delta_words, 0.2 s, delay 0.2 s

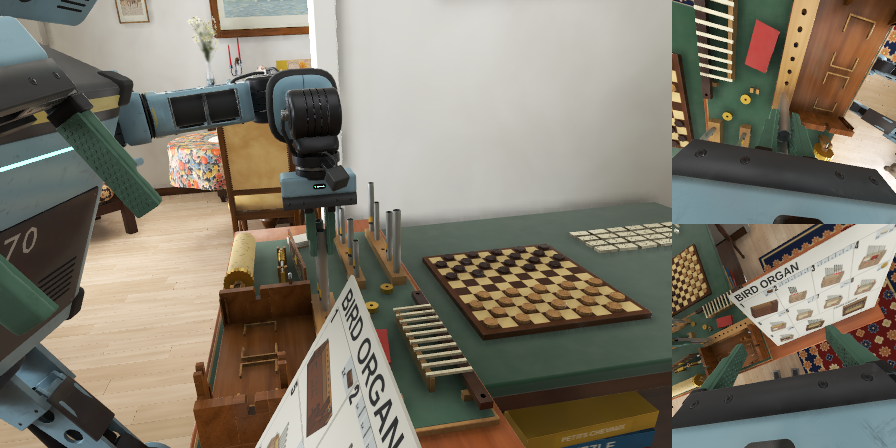R -144 88 227, 50 87 7, -5 11 -99, 110. L -37 279 634, -1 100 0, -99 -1 -14, 15. Base. Camera 453, -2 36 93, 100 5 0

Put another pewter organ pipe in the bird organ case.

R right 0 L down 1 open 13 B500500500
